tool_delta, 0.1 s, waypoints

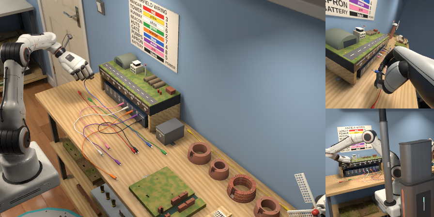R -400 1053 1734, 37 92 14, 70 -18 -69, 0, tips 25 52 154, 26 77 157, 10 64 89, -14 61 80, -31 59 72. Base. Camera 1181, 0 59 81, 100 0 0

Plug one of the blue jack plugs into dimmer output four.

R496505497494499509501t500509496i501491496m500500500r500500500l501499500 B500500500
